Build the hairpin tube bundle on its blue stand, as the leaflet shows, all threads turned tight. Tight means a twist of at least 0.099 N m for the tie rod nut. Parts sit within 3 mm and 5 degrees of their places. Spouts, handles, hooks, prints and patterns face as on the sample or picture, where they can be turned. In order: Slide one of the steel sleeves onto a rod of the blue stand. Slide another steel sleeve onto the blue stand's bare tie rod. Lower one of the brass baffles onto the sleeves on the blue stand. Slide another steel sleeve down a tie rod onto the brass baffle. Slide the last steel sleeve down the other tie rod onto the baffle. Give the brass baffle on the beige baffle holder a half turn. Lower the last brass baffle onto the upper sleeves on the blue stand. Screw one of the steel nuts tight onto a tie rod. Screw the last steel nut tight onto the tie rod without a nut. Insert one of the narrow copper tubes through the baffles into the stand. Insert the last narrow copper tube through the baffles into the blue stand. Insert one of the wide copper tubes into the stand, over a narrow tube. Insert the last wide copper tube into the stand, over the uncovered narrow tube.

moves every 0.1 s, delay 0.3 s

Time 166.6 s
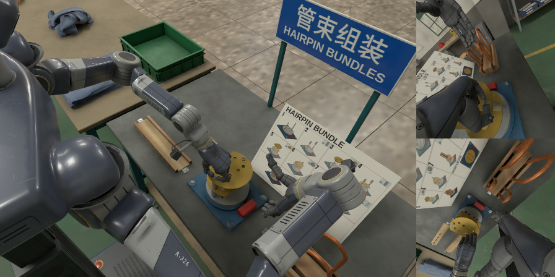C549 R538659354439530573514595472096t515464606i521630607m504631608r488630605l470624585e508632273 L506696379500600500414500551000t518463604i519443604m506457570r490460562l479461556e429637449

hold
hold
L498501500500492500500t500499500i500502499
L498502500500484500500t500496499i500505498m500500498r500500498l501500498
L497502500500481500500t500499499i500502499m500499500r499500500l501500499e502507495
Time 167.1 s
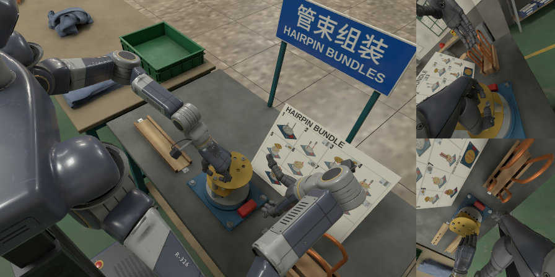C549 R538659354439530573514595472096t515464606i521630607m504631608r488630605l470624585e508632273 L506695379500600500414500551011t518471606i518434608m506457574r490460566l478461560e429636449

L497501500500480500500t500500501i500499500m500500501
L498501501500474500500t500501501i500498501r500500501l500500501
L498500500500467500500
L498500500500463500500e513511477
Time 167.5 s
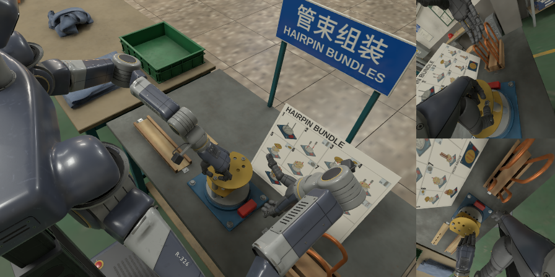C549 R538659354439530573514595472096t515464606i521630607m504631608r488630605l470624585e508632273 L506695379500600500406500534007t518469606i518438607m506457573r490460565l479461559e429639448

L498499500500462500500
L498499500501462500500
L497500500501465500500e518506470
L497502500500478500500
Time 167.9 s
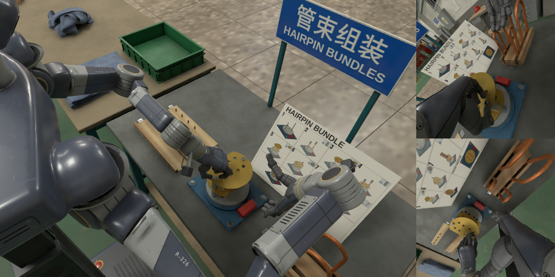C549 R538659354439530573514595472096t515464606i521630607m504631608r488630605l470624585e508632273 L506696379500600500401500488009t518470607i518436608m506457574r490460566l479461560e432644440

L498503500
hold
hold
hold
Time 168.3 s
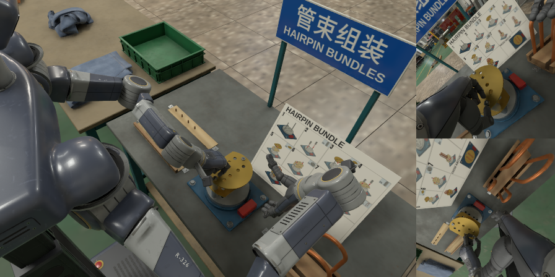C549 R538659354439530573514595472096t515464606i521630607m504631608r488630605l470624585e508632273 L505696379500600500418500443009t518470607i518436608m506457574r490460566l479461560e438647430

hold
Lt500496500i500504500
Lt500495500i500505500
Li500505500
